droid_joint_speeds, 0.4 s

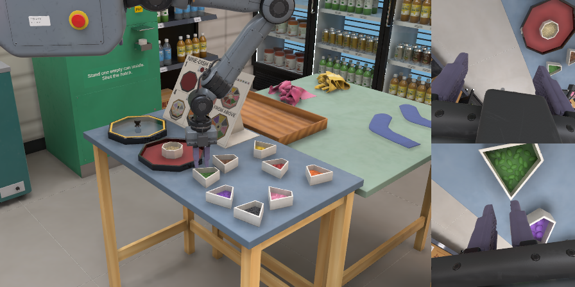R joints 31 86 -118 128 -5 -42 -89, 58 -366 945, 0 0 -100, 7 -100 0, 22. L joints 129 -2 -109 116 -54 26 -151, 314 -63 1288, 0 0 -100, 0 -100 0, 94. Torso joints 655. Base. Camera -1350 -278 1674, 90 -9 -42, -10 -100 0

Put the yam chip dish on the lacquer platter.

[-0.42, 0.06, -0.32, -0.15, 0.94, 0.26, -1.99, 0.76, 0.00, 0.00, 0.00, 0.00, 0.00, 0.00, 0.00, 0.00, 0.000, 0.000, 0.000, 0.000]
